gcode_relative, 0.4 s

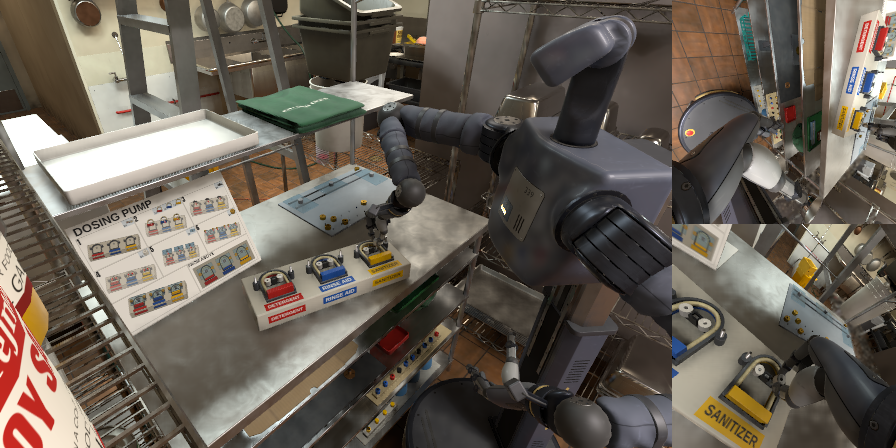R 372 -243 101, 0 1 -100, 51 -86 -1, 5, tips 15 32 124, 16 58 125, 7 45 62, -10 43 55, -22 42 51. L 193 176 102, -13 -99 -5, -51 3 86, 96, tips 15 12 123, 21 -106 124, 4 -106 125, -13 -107 122, -28 -104 102. Base. Camera 531 671 771, -4 -83 -56, -100 6 -1

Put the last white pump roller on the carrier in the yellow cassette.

T1 G91 G1 X-0.6 Y-0.6 Z-8.2 A-0.6 B0.5 C0.2 S0.0
